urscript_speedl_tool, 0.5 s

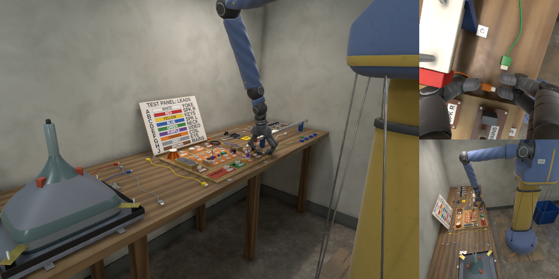R 305 505 1412, 15 98 13, 85 -6 -53, 35, tips 0 -30 158, 15 28 160, -15 28 160. Base. Camera 1232, 0 29 96, 100 0 0

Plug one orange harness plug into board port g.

speedl(in_tool([0.000, 0.001, -0.001, 0.00, 0.00, 0.00]), a=5)
rq_move(207)
set_thumb([0.000, 0.009, -0.004])
set_index([0.000, -0.006, -0.002])
set_middle([0.000, -0.005, -0.002])
set_base([0.000, 0.000, 0.000])
